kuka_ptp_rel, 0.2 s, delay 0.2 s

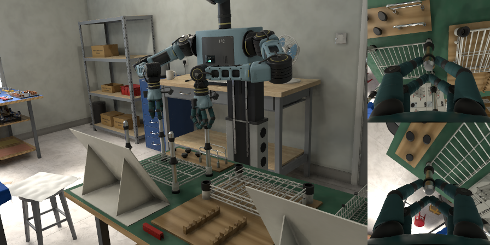R joints 54 50 -68 121 68 -96 26, 391 -168 231, 0 0 -100, 78 63 0, 18, tips 18 -16 131, 19 18 132, -19 7 128, -19 -3 127. L joints 66 47 -80 116 72 -90 -30, 405 143 230, 0 -1 -100, 13 99 -1, 18, tips 20 17 130, 19 -17 130, -19 -5 126, -19 5 126. Torso joints 830. Base. Camera 1423 1076 627, -67 -69 -26, -70 71 -7

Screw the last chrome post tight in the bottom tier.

R: PTP_REL {A1 -0.71, A2 0.25, A3 0.61, A4 0.49, A5 -0.30, A6 -0.20, A7 5.41}
R: GRIP(3.1)
L: GRIP(3.5)
